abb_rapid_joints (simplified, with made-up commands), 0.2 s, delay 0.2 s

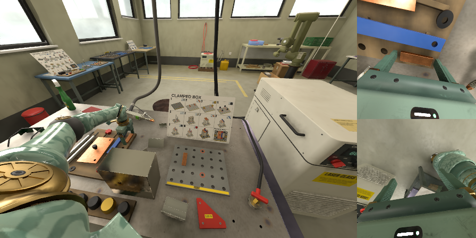R joints 49 120 -52 129 -101 84 -75, 266 -480 252, -1 0 -100, -91 42 1, 110. L joints 54 65 -61 50 -120 83 70, 438 633 31, 0 0 -100, 92 40 0, 96. Torso joints 306. Base. Head 33 37. Camera 151 48 606, 67 44 -60, 55 -84 0
T_ROB_R: MoveAbsJ [49.4,120.1,-52.5,129.4,-100.8,84.4,-74.8], v10, fine, tool0;
T_ROB_R: g_MoveTo 110.0;
T_ROB_L: MoveAbsJ [54.5,65.4,-60.6,49.5,-119.7,83.3,70.3], v10, fine, tool0;
T_ROB_L: g_MoveTo 95.5;
Set_torso [305.8];
Set_base [0.0,0.0,0.0];
Set_head [33.2,37.0];

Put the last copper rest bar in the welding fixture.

T_ROB_L: MoveAbsJ [54.6,65.1,-60.7,49.1,-119.7,83.3,70.1], v10, fine, tool0;
T_ROB_L: g_MoveTo 59.5;
Set_base [-0.1,0.0,0.0];
